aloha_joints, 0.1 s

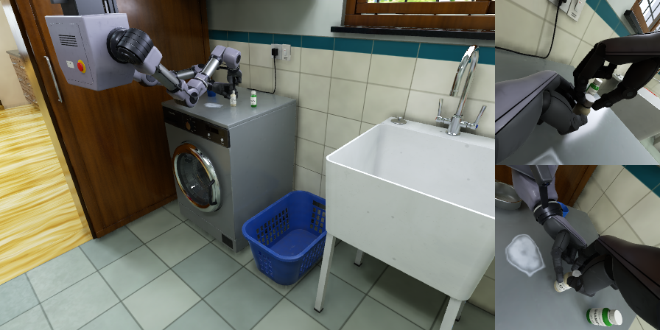R joints 40 -7 85 15 -94 -30, 640 -159 937, 0 -1 -100, 79 62 0, 12, tips 20 34 124, 22 61 125, 5 61 125, -12 43 56, -28 40 51. L joints 48 -19 43 52 -60 -2, 643 -152 902, -32 -83 -45, -93 37 -1, 22, tips 16 -29 124, 22 -67 126, 5 -66 125, -12 -43 56, -28 -40 51. Torso joints 421. Base. Camera -657 -1254 1384, 69 54 -48, 60 -80 -3
[0.841, -0.335, 0.745, 0.904, -1.055, -0.038, 0.23, 0.016, -0.029, 0.124, 0.022, -0.067, 0.126, 0.005, -0.066, 0.125, -0.012, -0.043, 0.056, -0.028, -0.040, 0.051, 0.694, -0.119, 1.482, 0.259, -1.635, -0.524, 0.13, 0.020, 0.034, 0.124, 0.022, 0.061, 0.125, 0.005, 0.061, 0.125, -0.012, 0.043, 0.056, -0.028, 0.040, 0.051, 0.421, 0.000, 0.000, 0.000]

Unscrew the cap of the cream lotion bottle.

[0.834, -0.334, 0.744, 0.902, -1.063, -0.041, 0.08, 0.021, -0.075, 0.099, 0.019, -0.035, 0.112, 0.005, -0.041, 0.113, -0.012, -0.042, 0.056, -0.027, -0.040, 0.051, 0.734, -0.078, 1.428, 0.394, -1.685, -0.675, 0.00, 0.017, 0.068, 0.107, 0.020, 0.042, 0.117, 0.005, 0.043, 0.116, -0.012, 0.043, 0.056, -0.027, 0.040, 0.051, 0.420, 0.000, 0.000, 0.000]
